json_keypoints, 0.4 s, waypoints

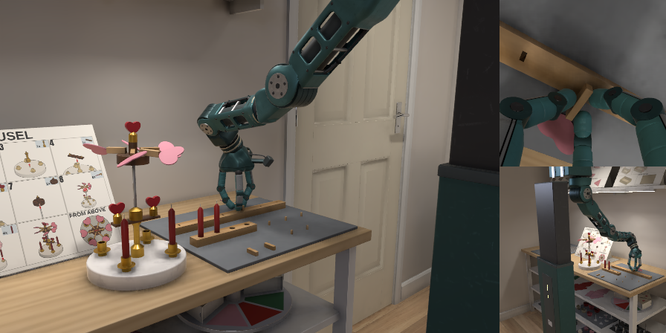R 554 -4 842, -5 0 -100, -3 100 0, 15, tips 0 -16 153, 14 8 153, -14 8 153. Base. Camera -368 689 1162, 77 -61 -18, -62 -78 0
{"arm": {"points": [559.4, -3.8, 961.7, 554.5, -21.3, 841.7, 553.5, 14.1, 841.8], "thumb": [0.0, -16.4, 152.9], "index": [13.7, 7.9, 152.7], "middle": [-13.7, 7.9, 153.0]}, "base": [0.0, 0.0, 0.000]}

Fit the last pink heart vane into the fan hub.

{"arm": {"points": [559.4, -3.5, 961.0, 554.3, -16.5, 841.0, 553.6, 10.2, 841.2], "thumb": [0.0, -16.4, 151.9], "index": [5.8, 2.8, 152.4], "middle": [-10.7, 5.8, 152.6]}, "base": [-0.1, 0.0, 0.000]}
